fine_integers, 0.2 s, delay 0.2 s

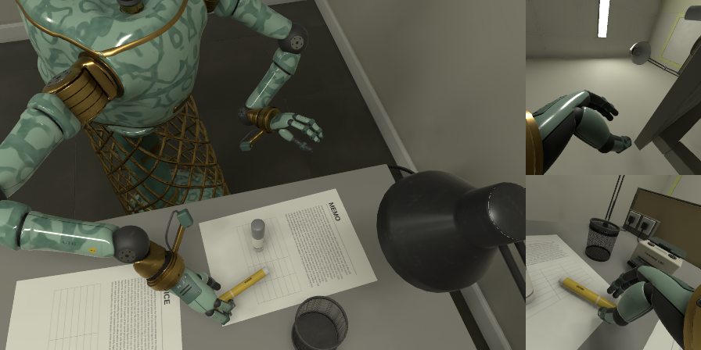R 427 -291 779, 17 39 -91, 92 -39 0, 26, tips 13 20 104, 18 58 105, 4 60 105. L 397 108 759, 96 -8 -26, -26 2 -97, 40, tips 13 -13 104, 18 -65 105, 4 -66 105. Camera 602 -443 1505, -29 47 -84, 85 53 0
42703,-29078,77867,-23807,-15753,-5281,2641,1296,2022,10378,1767,5804,10478,357,6041,10467,39720,10842,75882,-13493,14698,-11239,3971,1272,-1322,10436,1770,-6528,10548,361,-6577,10513

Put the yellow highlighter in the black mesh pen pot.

42623,-29140,76805,-23810,-15745,-5279,3013,1289,1758,10403,1767,6022,10504,355,6067,10515,39724,10847,75877,-13492,14698,-11240,3963,1296,-1338,10442,1767,-6545,10549,359,-6592,10517
